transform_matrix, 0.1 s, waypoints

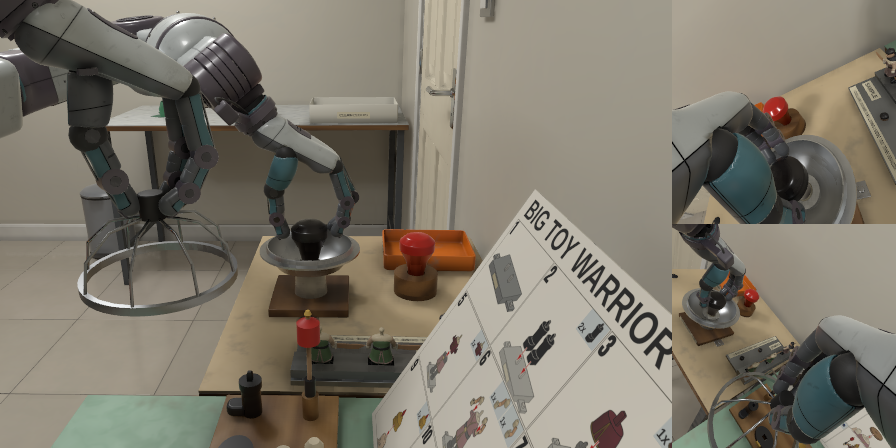R 522 78 270, 1 0 -100, 76 65 1, 14, tips 22 39 153, 30 74 155, 6 72 155. L 575 404 125, -1 0 -100, -90 -43 1, 60, tips 22 -18 153, 30 -98 155, 6 -98 155. Camera 803 -352 416, -23 91 -34, 97 24 -1
right matrix: -0.646 0.763 0.006 0.522 0.763 0.646 0.005 0.078 0.000 0.007 -1.000 0.270; gripper: 0.014; thumb: 0.022 0.039 0.153; index: 0.030 0.074 0.155; middle: 0.006 0.072 0.155
left matrix: 0.429 -0.903 -0.014 0.575 -0.903 -0.429 -0.002 0.404 -0.004 0.014 -1.000 0.125; gripper: 0.060; thumb: 0.022 -0.018 0.153; index: 0.030 -0.098 0.155; middle: 0.006 -0.098 0.155

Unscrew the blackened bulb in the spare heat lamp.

right matrix: -0.646 0.763 0.005 0.522 0.763 0.646 0.003 0.078 -0.001 0.006 -1.000 0.270; gripper: 0.000; thumb: 0.023 0.053 0.149; index: 0.029 0.063 0.151; middle: 0.006 0.069 0.153
left matrix: 0.290 -0.957 -0.008 0.574 -0.957 -0.290 -0.009 0.403 0.006 0.010 -1.000 0.125; thumb: 0.022 -0.017 0.153; index: 0.030 -0.099 0.154
